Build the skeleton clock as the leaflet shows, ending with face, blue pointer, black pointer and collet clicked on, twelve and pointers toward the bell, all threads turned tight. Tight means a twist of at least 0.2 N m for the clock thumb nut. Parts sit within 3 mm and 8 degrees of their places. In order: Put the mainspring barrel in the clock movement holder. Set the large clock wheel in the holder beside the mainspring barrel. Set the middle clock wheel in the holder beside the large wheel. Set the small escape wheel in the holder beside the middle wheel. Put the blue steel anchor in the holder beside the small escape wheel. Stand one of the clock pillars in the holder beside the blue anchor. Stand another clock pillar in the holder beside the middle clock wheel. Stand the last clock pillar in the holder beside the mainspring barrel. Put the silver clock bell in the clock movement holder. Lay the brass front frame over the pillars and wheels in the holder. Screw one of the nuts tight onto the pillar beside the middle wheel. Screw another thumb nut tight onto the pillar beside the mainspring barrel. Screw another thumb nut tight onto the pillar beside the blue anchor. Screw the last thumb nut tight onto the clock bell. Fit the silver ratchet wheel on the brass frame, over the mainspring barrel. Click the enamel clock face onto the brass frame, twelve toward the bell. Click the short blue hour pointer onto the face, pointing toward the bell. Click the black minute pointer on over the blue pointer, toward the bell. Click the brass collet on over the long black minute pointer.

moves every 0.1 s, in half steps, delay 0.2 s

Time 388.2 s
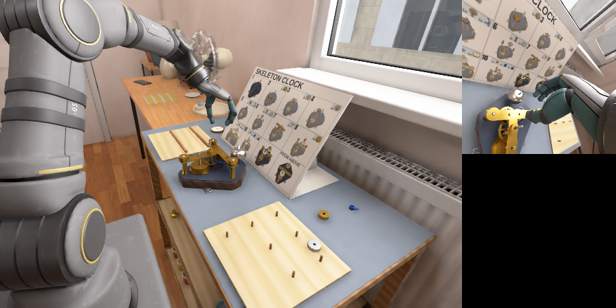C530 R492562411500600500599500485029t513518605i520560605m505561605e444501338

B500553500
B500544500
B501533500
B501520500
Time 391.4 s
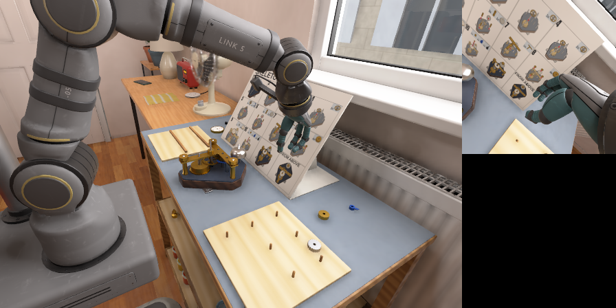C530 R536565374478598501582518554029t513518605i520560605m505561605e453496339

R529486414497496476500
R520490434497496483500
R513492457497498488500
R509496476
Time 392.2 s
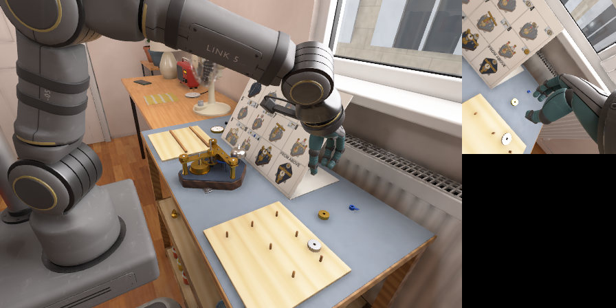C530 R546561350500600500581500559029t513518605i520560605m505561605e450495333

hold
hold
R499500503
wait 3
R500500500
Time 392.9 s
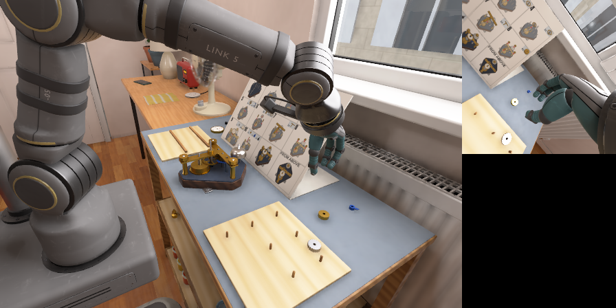C530 R545561350500600500581500559029t513518605i520560605m505561605e450495333

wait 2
R510502505t500497500i500504500m500503500
R522508512
R536532520
R546560525
R553588528
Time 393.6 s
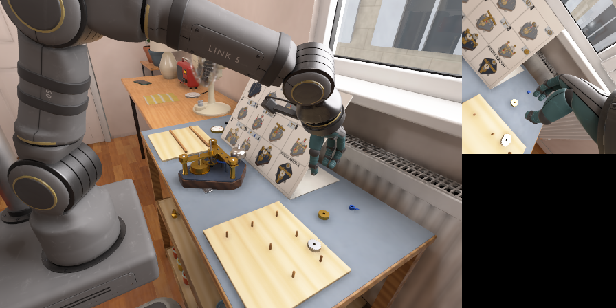C530 R547562351500600500581500559033t513517605i520562605m505563605e452495333

R552608527
R541612521
R529606517
R518586510
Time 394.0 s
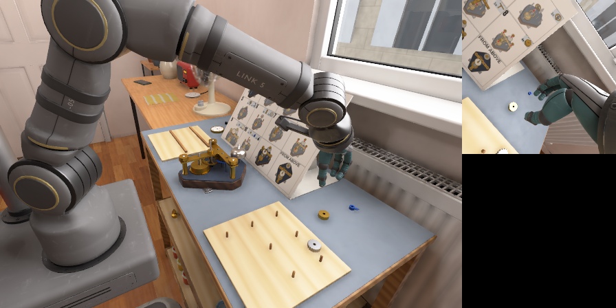C530 R554574355500600500581500559036t512515605i520564605m505564605e462500333

R509568504
R504548502
R500534500
R500520500
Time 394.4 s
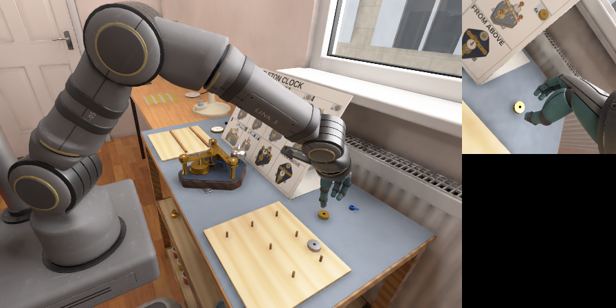C530 R559589357500600500581500559036t512515605i520564605m505564605e470506333

R500514500
hold
hold
hold
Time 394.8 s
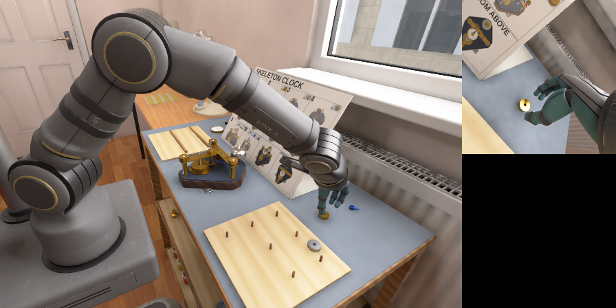C530 R558594357500600500581500559036t512515605i520564605m505564605e472508332

hold
R498510504
R495520508
R495530508
R498532504
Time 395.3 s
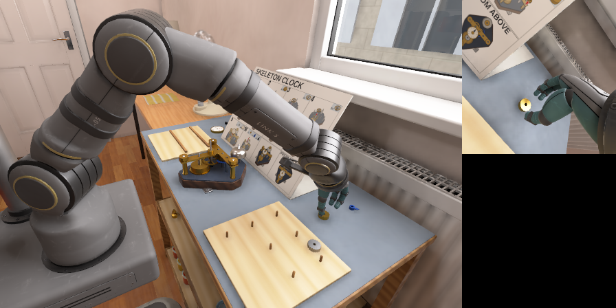C530 R558595357500600500581500559036t512515605i520564605m505564605e472508332

R498528501
R500520500
R501514502
R501510502
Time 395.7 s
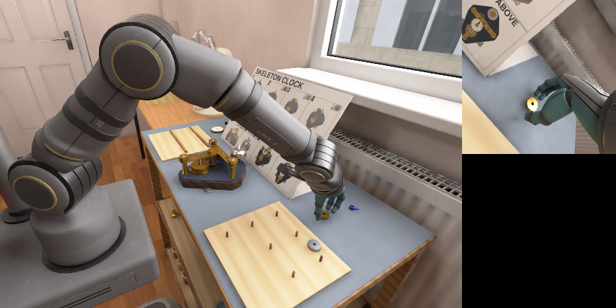C530 R558600358500600500581500559036t512515605i520564605m505564605e474510331

hold
hold
hold
R499500498
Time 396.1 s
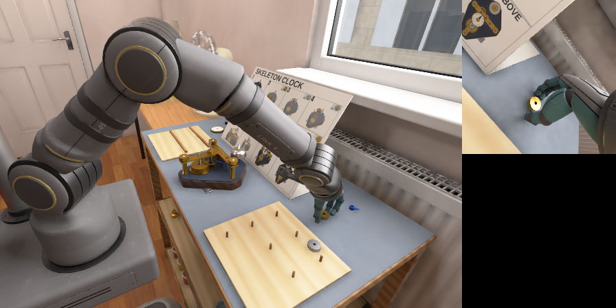C530 R558602359500600500581500559036t512515605i520564605m505564605e475510331

R497498499
hold
Rt501499500
Rt500499500
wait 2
Rt500506500i500495500m500496500
hold
Ri500495500m500496500
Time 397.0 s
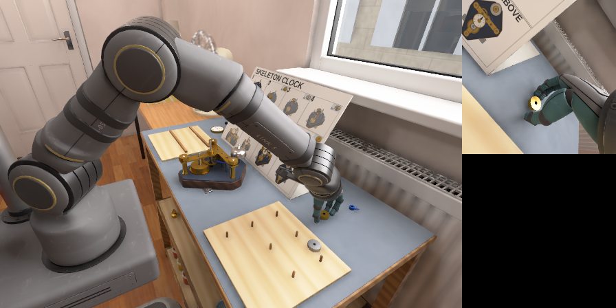C530 R558601358500600500581500559036t513515605i520564605m505564605e474510331

Rt500505500i500495500m500496500
Rt500505500i500495500m500496500
Ri500495500m500496500
Rt500499500i500499500m500496500
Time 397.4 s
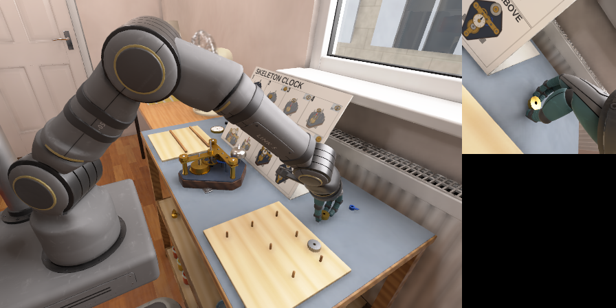C530 R558601358500600500581500559025t513521605i520558605m505559605e474510331

Rt500499500m500496501
Rt500502499i500498499m500501500
Rt500507498i500496499m500500499
hold
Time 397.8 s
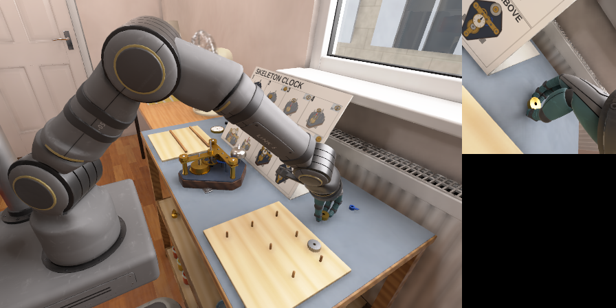C530 R558601358500600500581500559022t513521605i520556606m505555605e474510331

Rm500499499
hold
Rt502504500
Ri499496499
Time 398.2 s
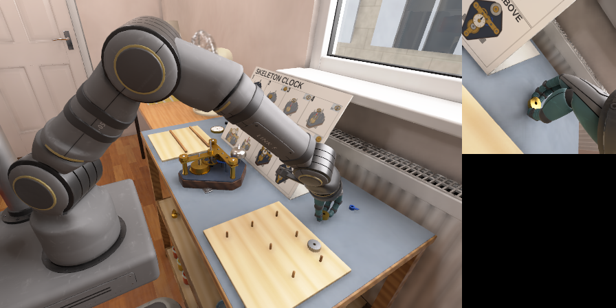C530 R558601358500600500581500559020t512523604i521556605m505556605e474510331

hold
R500498500
R500488500
R500474500
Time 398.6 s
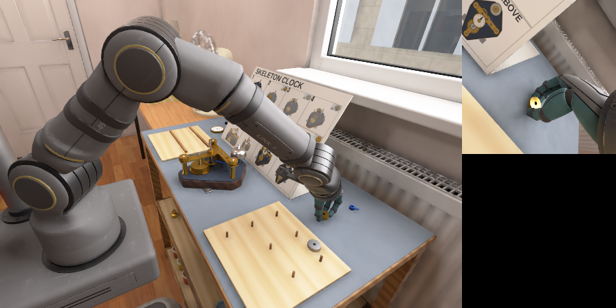C530 R558601358500600500581500559020t513523605i520555605m505556605e474510331

R500464500
R500460500
R500458500
R500458500
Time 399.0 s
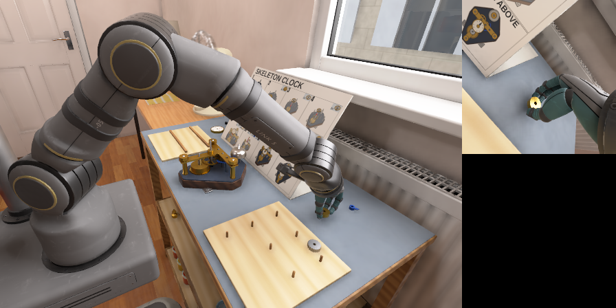C530 R558598358500600500581500559020t513523605i520555605m505556605e473509331

R498450504500498500500
R490444511500496500500
R475432527500490500500
R456426546500484500500
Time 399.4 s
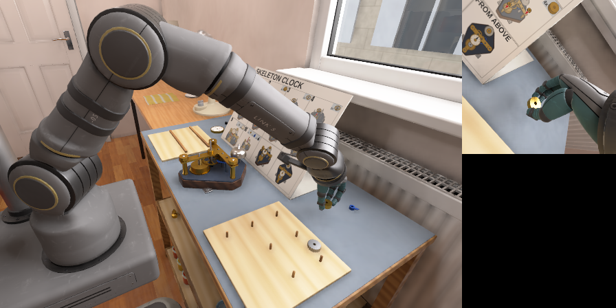C530 R557591359500600500581500559020t513523605i520555605m505556605e470506332

R435426566501476502500
R421430582501470502500
R414438589501468502500
R409446592500466500500
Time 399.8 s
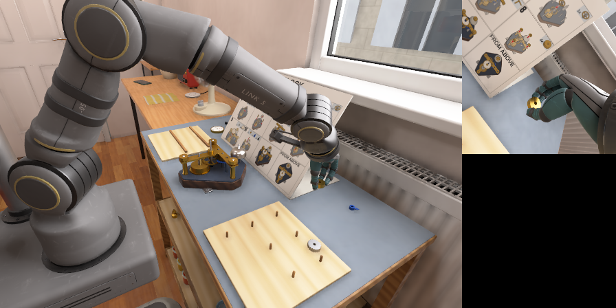C530 R551580365500600500576500565020t513523605i520555605m505556605e463501334

R406456596498464501500
R405462597498464501500
R403468598499464503500
R404474599501464502500
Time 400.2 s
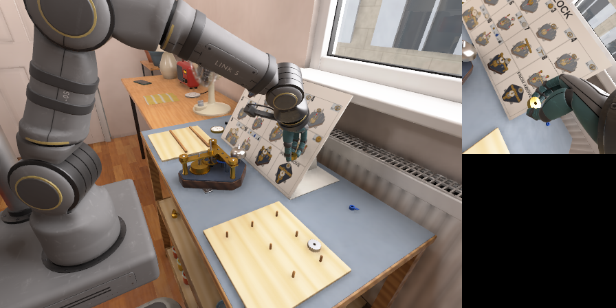C530 R537570380501600500562500578020t513523605i520555605m505556605e453496337

R403484598501464502500
R405494597500464500500
R415510588500468500500
R429528572501474502500
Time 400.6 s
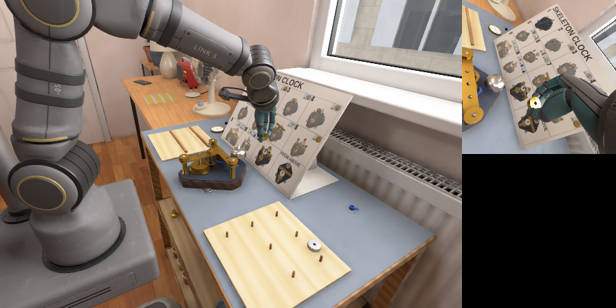C530 R521566397500600500545500589020t513523605i520555605m505556605e445494339

R454540547501482502500
R474546526
R490542511
R498532504
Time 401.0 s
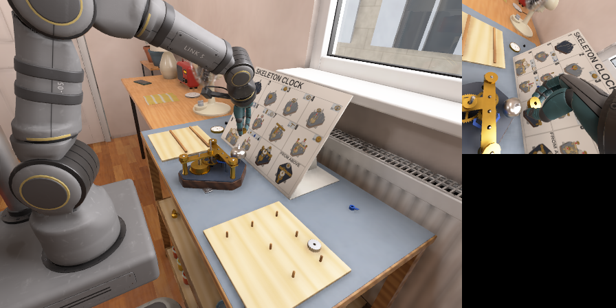C530 R508569409500600500530500595020t513523605i520555605m505556605e444493341

R500522500
R502514499
R502508499
hold
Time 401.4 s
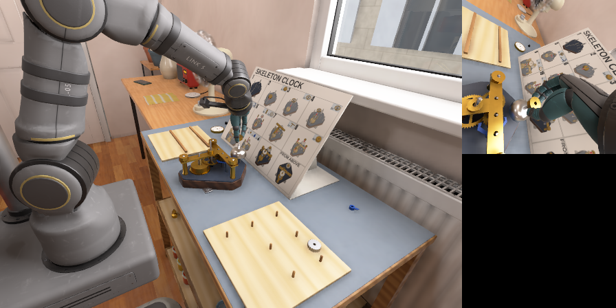C530 R507575411500600500528500596020t513523605i520555605m505556605e447494341

hold
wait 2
R502502499
R502504499
R502506499
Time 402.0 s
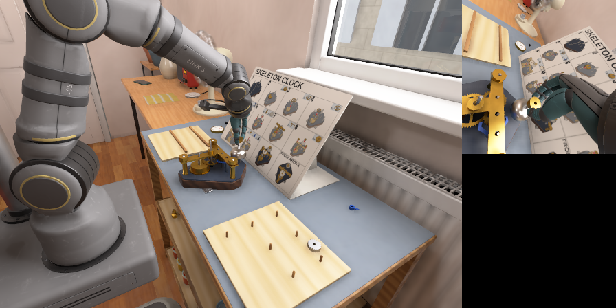C530 R507577411500600500528500596020t513523605i520555605m505556605e447494342

R502508499
R502508499
R502506499
R502504499
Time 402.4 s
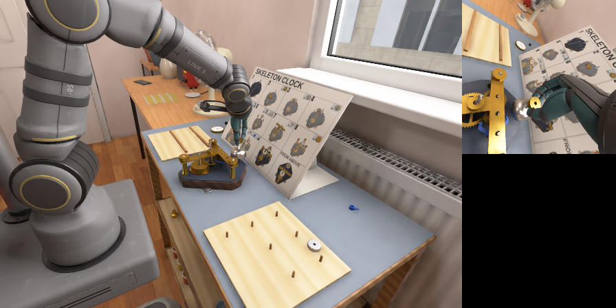C530 R507577411500600500528500596020t513523605i520555605m505556605e448495342

R502504499
R500504500
R500504500
hold
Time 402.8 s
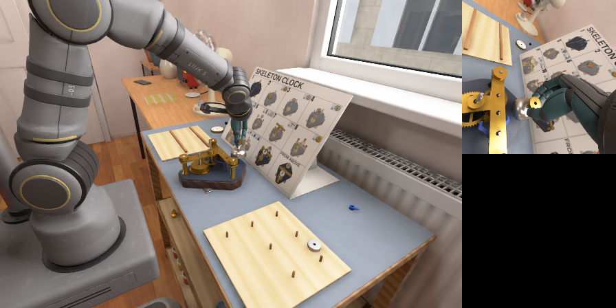C530 R507579411500600500528500596020t513523605i520555605m505556605e449495342

hold
hold
R502502499
R502506499t500505498
R502510499
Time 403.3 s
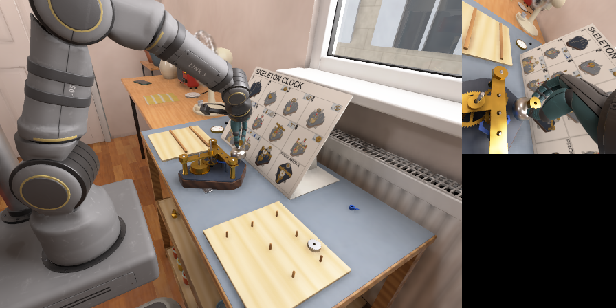C530 R507579411500600500528500596020t513523605i520555605m505556605e449495342

R502512499
R502512499
hold
hold
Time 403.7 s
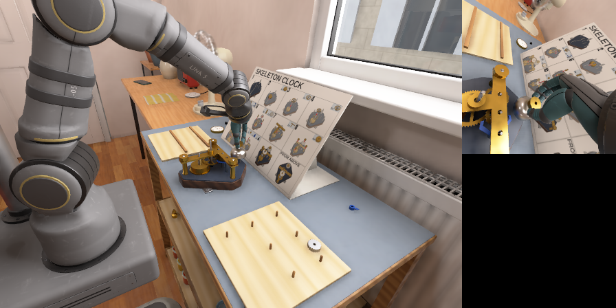C530 R507581411500600500528500596020t512523604i520555605m505556605e450495342

R500502500
hold
Rt502505499
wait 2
R499500498500514500500t502509498i499495499m500498500
R499498498500532500500t502512498i499493499m500497500
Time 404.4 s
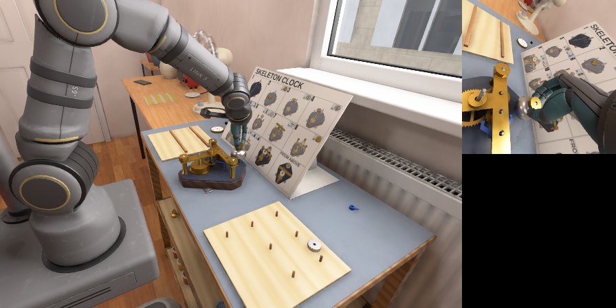C530 R507582411500600500528500596020t512523604i520555605m505555604e450495342

R499500498500550500500t502512497i499493498
R497500499500562500500m500496499
R500500500500568500500i498492498
R498500501500572500500t504510498
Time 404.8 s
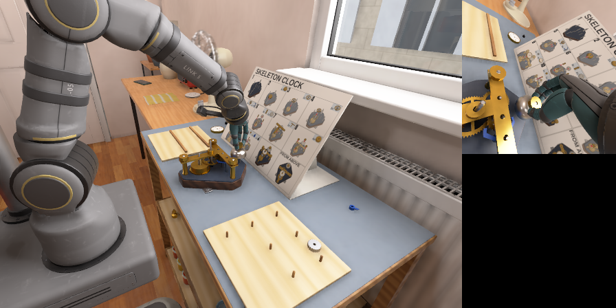C530 R507582410500600500546500589018t512525604i521555606m505556605e447494342

R498500501500572500500e460496530
R498500501502572499500
R500500500502572499500
R500500500499584498500
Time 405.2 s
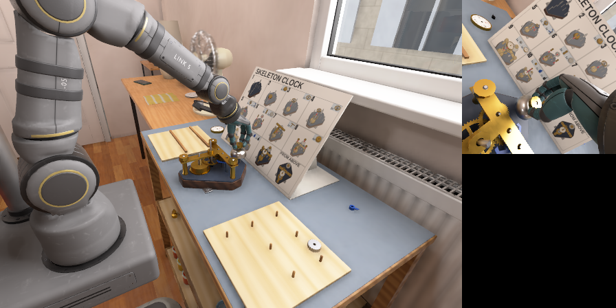C530 R507582411499600500576501565018t512525604i520556606m505556605e441493345

R500500500499602498500e476512557
R502498499498620497500
R502498499498630497500
R502498499498634497500
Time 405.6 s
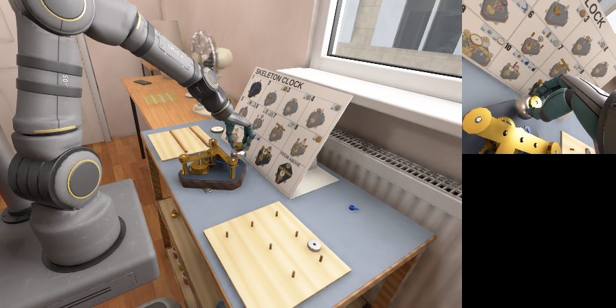C530 R506582411498600500598502521018t512525604i520556606m505556605e437494351

R500500500498636497500
R500500500499636498500
R498500501499636498500
R500500500500634500500
